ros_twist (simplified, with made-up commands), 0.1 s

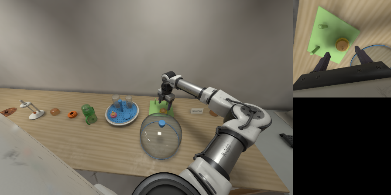R 751 143 88, 1 0 -100, -45 -89 0, 78. Base. Head 26 41. Camera 245 37 594, 68 33 -65, 44 -90 0

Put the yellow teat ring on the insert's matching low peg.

twist: {linear: {x: 0.005, y: 0.002, z: -0.145}, angular: {x: 0.00, y: 0.00, z: 0.00}}
gripper: {position: 0.074}
cmd_vel: {linear: {x: 0.000, y: 0.000}, angular: {z: 0.00}}
head: {pan: 0.00, tilt: 0.00}
